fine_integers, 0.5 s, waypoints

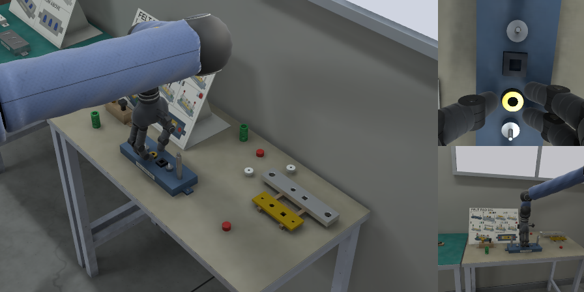R 794 -259 56, 0 -1 -100, -91 41 0, 26, tips 0 -25 177, 15 23 178, -15 24 178. Base. Camera -421 -1036 1221, 71 33 -63, 42 -91 0
79388,-25933,5637,17007,-26290,125,2629,0,-2520,17678,1517,2330,17780,-1517,2389,17824,0,0,0

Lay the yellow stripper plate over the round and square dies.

75578,-35251,9277,17004,-26310,122,5568,0,-3957,17673,1517,3881,17779,-1517,3827,17817,3,3,3
